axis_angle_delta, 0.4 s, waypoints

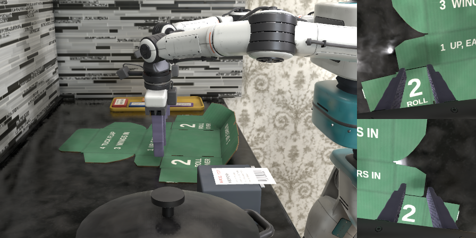R 555 -276 909, 0 8 -100, -14 -99 -8, 45. L 564 48 913, -2 -17 -99, -9 -98 17, 45. Base. Camera 539 1078 1291, -2 -96 -28, -100 2 0

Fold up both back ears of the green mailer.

right position: 0.2 -0.1 -0.7; rotation: -0.15 -0.34 0.93 2.6
left position: 2.5 1.9 -1.3; rotation: 0.99 -0.12 -0.08 5.6
